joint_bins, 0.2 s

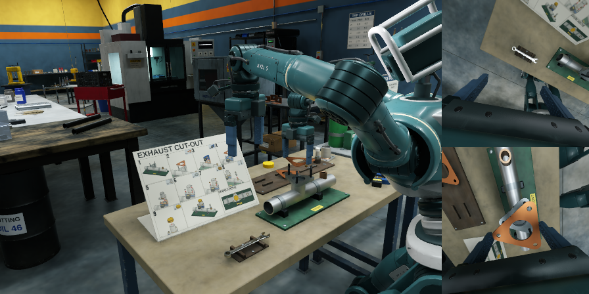R joints 116 19 -106 105 -67 77 4, 391 -25 183, -1 1 -100, -97 25 1, 95. L joints -5 121 26 106 126 -99 27, 352 371 336, 0 0 -100, 0 -100 0, 110. Torso joints 376. Base. Camera -58 1002 554, 59 -76 -28, -80 -60 -4

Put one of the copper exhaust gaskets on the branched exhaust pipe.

126 128 127 129 126 126 129 213 128 128 128 128 128 128 128 255 128 128 128 128
